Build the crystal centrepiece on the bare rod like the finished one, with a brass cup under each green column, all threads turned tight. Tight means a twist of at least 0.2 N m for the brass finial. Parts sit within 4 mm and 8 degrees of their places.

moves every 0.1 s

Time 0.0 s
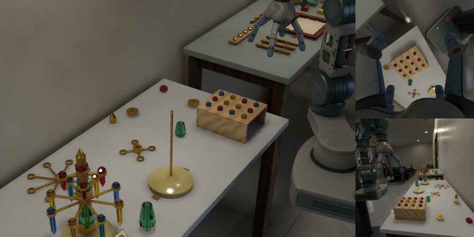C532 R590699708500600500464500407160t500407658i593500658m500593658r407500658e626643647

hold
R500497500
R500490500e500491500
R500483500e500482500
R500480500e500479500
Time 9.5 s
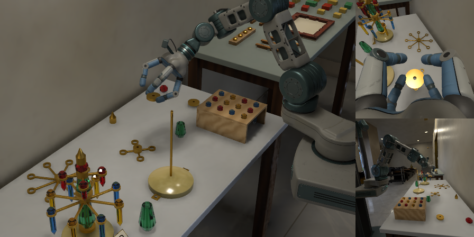C532 R481719654435556449487558581058t500464655i532500655m500542657r459500657e572648665

R516474454499486500500
R517474453500486499500
R518475453500486499500
R517475455500487500500
R516476458499489500500
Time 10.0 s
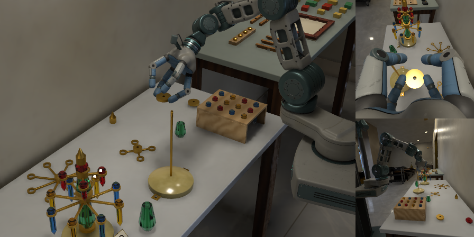C532 R490707632448557436470558576058t500464655i532500655m500542657r459500657e577641654

R515478461499490500500
R511483471500493500500
R506488482500495500500
R503494491
hold
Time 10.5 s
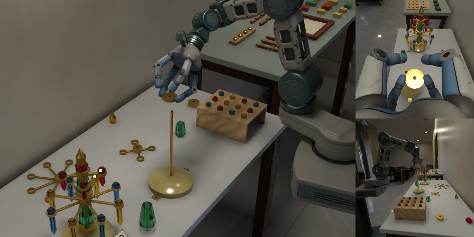C532 R495699618456557430461558572058t500464655i532500655m500542657r459500657e580638648

hold
hold
R500500500
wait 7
R502500491
R503500482501500499500
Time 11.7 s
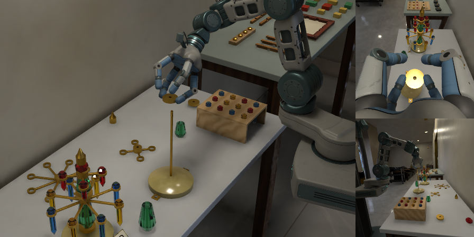C532 R496700616456556430461558572058t500464655i532500655m500542657r459500657e580638647

R504502477
R504504478
R502506486
R501508495
R500508500
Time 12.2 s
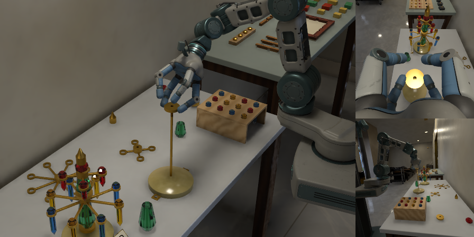C532 R497703608456557431462558572058t500464655i532500655m500542657r459500657e582637642

R500507501
R500511500
R501518500
R501530500
R500539500
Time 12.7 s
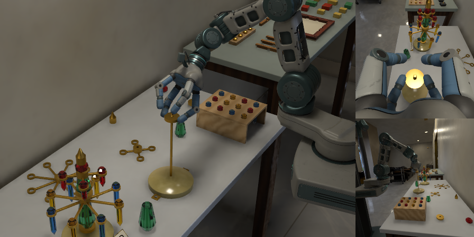C532 R497714608456557431462558572058t500464655i532500655m500542657r459500657e579638644

R500544500
R500545500
R500545500
R501545500
R501545500
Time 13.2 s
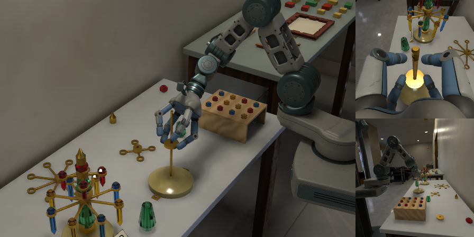C532 R497738608456557431461558572058t500464655i532500655m500542657r459500657e565645651

R501545500
R500544500
R500542500
R501537500
R501530500
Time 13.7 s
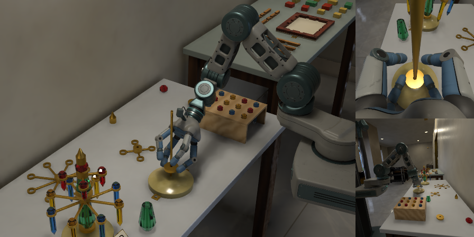C532 R497760608456557431461558572058t500464655i532500655m500542657r459500657e551660658

R500521500
R500514500
Rt500496501i504500501m500494498r506500498
Rt500490502i512500502m500503500r497500500
Rt500486502i517500502m500509500r491500500
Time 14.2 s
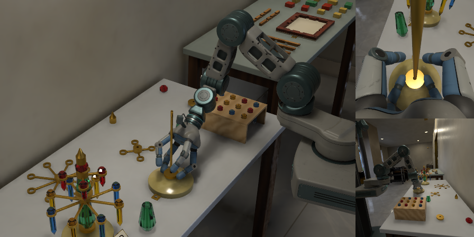C532 R497765608456557431461558572066t500458657i539500656m500543657r457500657e547665659

Ri515500502m500509501r490500501
Rm500510501r491500501
Rm500510501r491500501
R501500502t500499500m500510501r491500501
R504494507m500510501r491500501
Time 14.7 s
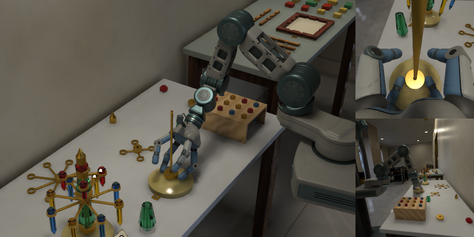C532 R498764608456557431461558572081t500450657i551500657m500550657r449500657e547665659

R508486512m500509501
R506471511m500504500r498500500
R502458507m500497500r503500500
R498450500m500495500r504500500
R495446494t500495500i505500500m500499500r499500500
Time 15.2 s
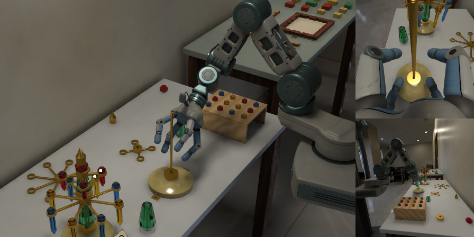C532 R499745612456557431462558572085t500449657i551500657m500553658r447500658e559652657

R492446489500501500500m500502500r498500500
R490447486500502500500i504500500e529476476
R489449482499503500500t500499500e528481475
R488451479499505500500
R485456471499506501500
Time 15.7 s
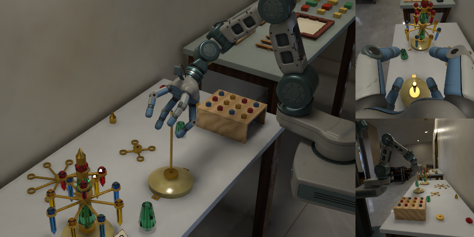C532 R493717602452558434467558574091t500445657i555500657m500555658r445500658e574639642

R484462465499506501500
R485476461499506501500
R486491458500506500500
R487509456500506500500
R489523456500507501500
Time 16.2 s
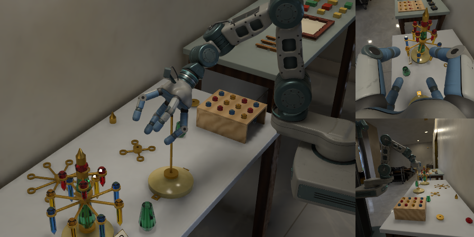C532 R485712580445557439475559577091t500445657i555500657m500555658r445500658e578636627

R493535461500507501500
R495542465500507501500
R497547470500507500500
R498550474500507500500
R500549478500506500500
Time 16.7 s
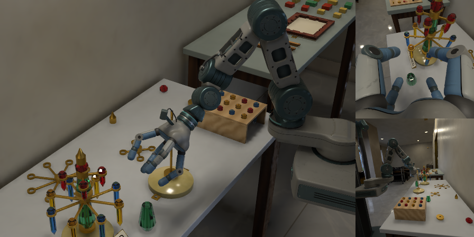C532 R483735563438556446484559579091t500445657i555500657m500555658r445500658e563639613

R500545483501505500500
R500534489501504500500
R501523494
R501511498
hold
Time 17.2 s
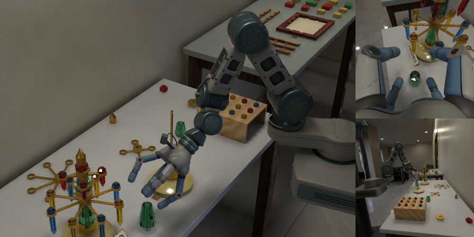C532 R483748559435556449488558580091t500445657i555500657m500555658r445500658e550646605

hold
hold
R498509499
R495519497
R493528495
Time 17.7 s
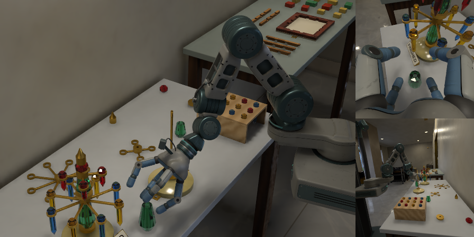C532 R481753558435557449488558580091t500445657i555500657m500555658r445500658e546649604

R493532495500500501500
R495532497
R498528498
R500520500
R500513500t500506500i494500500m500494500r506500500
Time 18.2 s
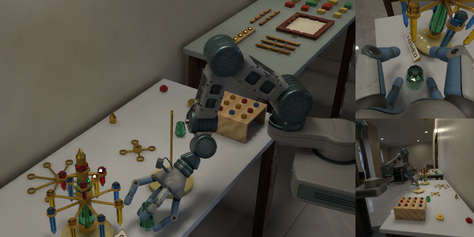C532 R480767556435556449487558580091t500445657i555500657m500555658r445500658e534662602

R500508501t500512500i488500500m500488500r512500500
R500505500t500512500i488500500m500488500r512500500
R500503500t500507500i493500500m500493500r507500500
R500502500t500500499i497500499m500496499r504500499
R500503500t500502499i494500498m500490497r510500497
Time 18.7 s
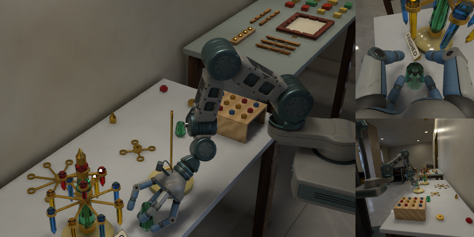C532 R480769556435556449487558580072t500456657i543500657m500547658r453500658e532665602

Rt500506498i488500497m500485496r515500496
Rm500485496r515500496
Ri493500498
Rt500501500
hold
hold
hold
Ri501500500
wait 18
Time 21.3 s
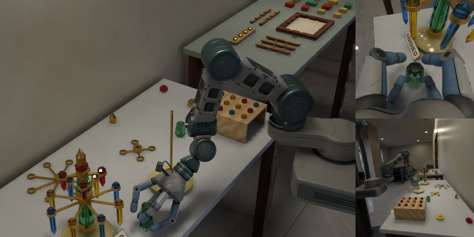C532 R480770556435556449487558580064t500462655i533500654m500546657r454500657e532665601

R501490501
R501477502
R502460504500499500500
R504450508500497500500
R506445512500494500500
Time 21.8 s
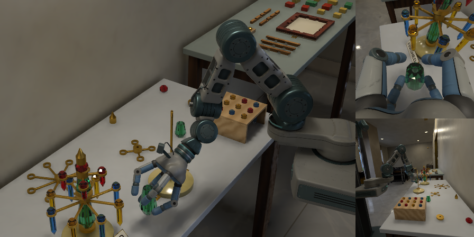C532 R481752558436556447485558580065t500462655i533500654m500546657r454500657e542652605

R507446516500492500500
R508447519499490500500
R508447521499489500500
R508448525500489500500e540485532
R509450527500489500500
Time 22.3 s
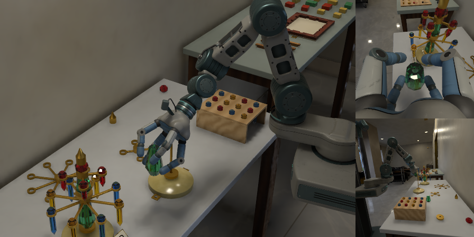C532 R485727568446556438473558577065t500462655i533500654m500546657r454500657e565639620

R510453531500490500500
R510456535500490501500
R510459538499492501500
R510463542499495500500
R511468541
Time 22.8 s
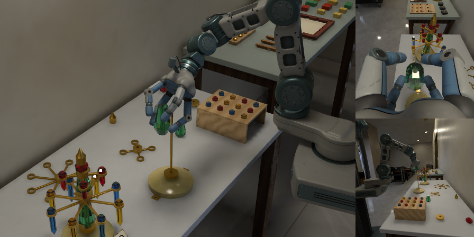C532 R491703589455556430462558572065t500462655i533500654m500546657r454500657e578636633

R511473538
R508479529
R505486520
R503493509
hold
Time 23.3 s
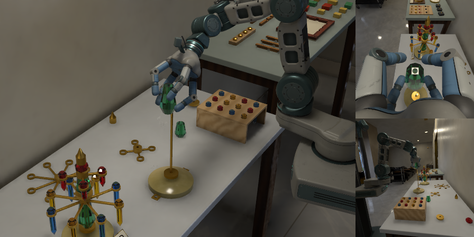C532 R494696600455556430461558571065t500462655i533500654m500546657r454500657e583636638

hold
hold
hold
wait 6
R503500509501500500500
R507501517501500499500
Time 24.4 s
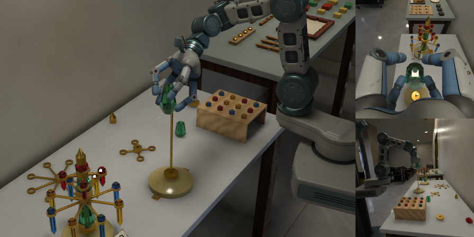C532 R495696601455556430461558572065t500462655i533500654m500546657r454500657e583636639

R508503520501500499500
R506505515
R503506507
R501507503
R500507501
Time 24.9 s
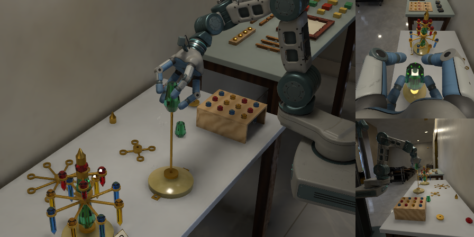C532 R497699608456557431462558572065t500462655i533500654m500546657r454500657e583637642

R500509500
R500519499
R501531500
R500540501
R500544501
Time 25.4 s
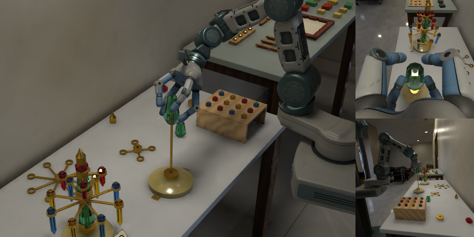C532 R497712608456557431462558572065t500462655i533500654m500546657r454500657e578638644

R501546500
R501546500
R501546501
R500546501501500499500
R500545500
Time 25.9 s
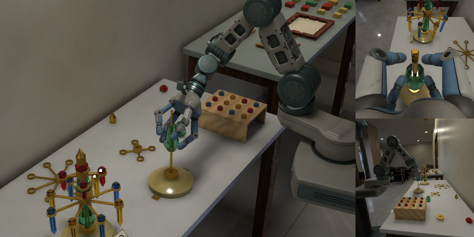C532 R497735608456557430462558572065t500462655i533500654m500546657r454500657e564646651

R501543500
R501538501
R501531501
R500522500
R501514500
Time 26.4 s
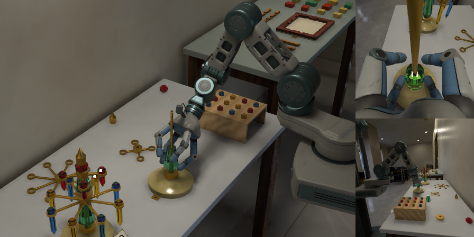C532 R497756608456557431462558572065t500462655i533500654m500546657r454500657e552658657

Rt500496501i504500501m500491498r509500498
Rt500490502i513500503m500500499r500500499
R500500500t500486502i519500503m500506500r493500500
Rt500489501i516500502m500507500r493500500
Rm500507501r493500500
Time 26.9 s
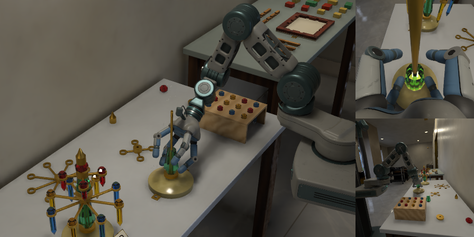C532 R497758608456558431462558572082t500449658i549500657m500550657r450500657e551659657

Rr496500500
R501499501t500499500m500501500r499500500
R504494506
R507487511m500499500
R511474515
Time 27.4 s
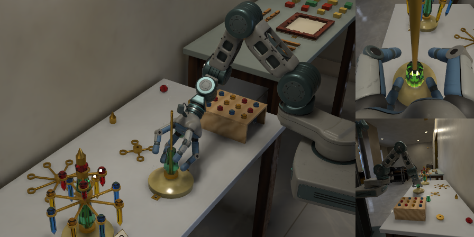C532 R498756610456558431462558572087t500447657i553500657m500553657r446500657e554657658

R514463516
R516457516
R518456515
R520457512
R522457509
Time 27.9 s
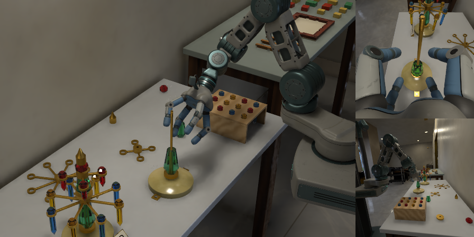C532 R506736618456558431462558573087t500447657i553500657m500553658r447500657e574643656

R524457506e544482488
R527459503
R530461498
R531464493
R531469490
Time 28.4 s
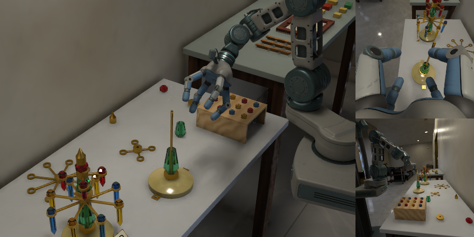C532 R521714620456558432462557573087t500447657i553500657m500553658r447500657e598635646

R529474489e537497483
R521481492e529499492
R513488496e519500499
R506494498
hold
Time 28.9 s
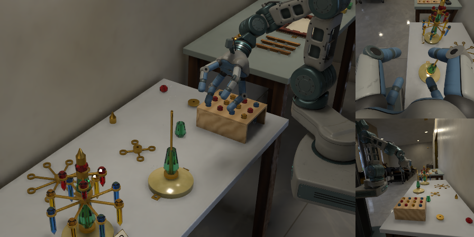C532 R532703616456558431462557573087t500447657i553500657m500553658r447500657e612635642

hold
hold
B500500501
B500500508
B500500521
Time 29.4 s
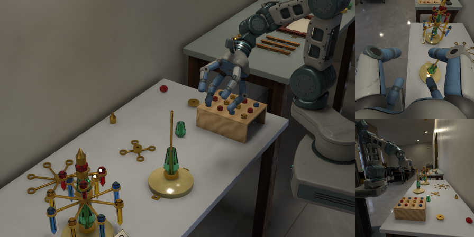C532 R532703615456558431462558572087t500447657i553500657m500553658r447500657e612635642

B500500538
R500500499 B500500551
B500500561
R500500499 B500500567
B500500570
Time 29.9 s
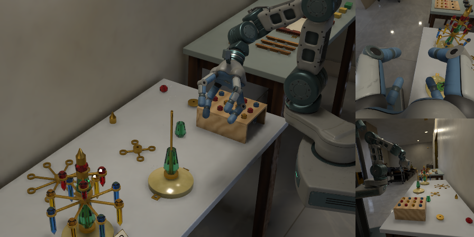C532 R532703593471558423448558563087t500447657i553500657m500553658r447500657e604635635

R500500499 B500500569
B500500566
B500500559
B500500549
B500500536
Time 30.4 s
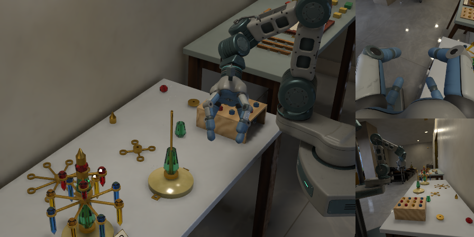C532 R536703569489558419436558550087t500447657i553500657m500553658r447500657e597635625

R500500501 B500500521
B502500505
R499500502 B512500491
B526500481
B534499475
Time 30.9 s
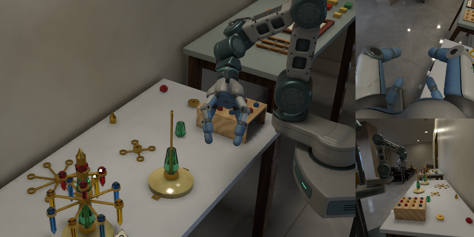C532 R532703565491558419434558548087t500447657i553500657m500553658r447500657e591635624

B532499477
B519500487
hold
hold
hold
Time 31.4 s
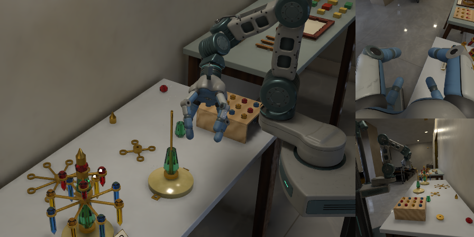C532 R521703570488558419436558551087t500447657i553500657m500553658r447500657e583635625

R499500500
hold
hold
hold
R498501500
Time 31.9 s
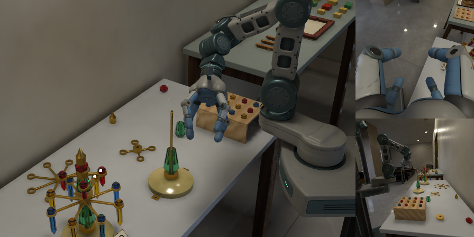C532 R521703569488558419436558551087t500447657i553500657m500553658r447500657e583635625

R491504501500501500500
R481508503500502500500
R468514506500505500500
R458517508500509500500
R454519509501511500500
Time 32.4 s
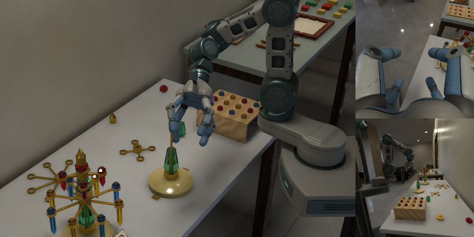C532 R508708572482558420440558555087t500447657i553500657m500553658r447500657e572635626

R454520511502512500500t500506500i494500500m500494500r506500500
R454520512503514500500t500501500i498500500m500498500r502500500
R454519512503514499500t500505499i492500499m500492499r508500499
R456519513503514499500t500505500i495500500m500495500r505500500
R457520513503514499500t500505500m500495500
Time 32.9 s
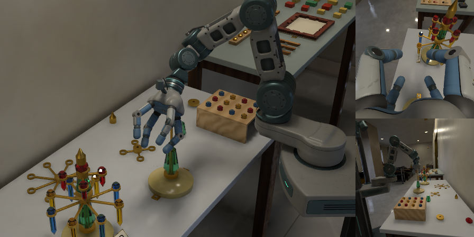C532 R483719578466561429456556570075t500452657i546500657m500547657r453500657e557638626

R458520513503515499500t500504501i496500501m500496501r504500501
R459520514503515499500t500501500i498500500m500497500r502500500
R460520514503515499500t500506499i491500498m500491498r509500498
R460519515502514499500t500503499i497500499m500496499r503500499
R460520515502514499500t500506499i492500499m500492498r508500499
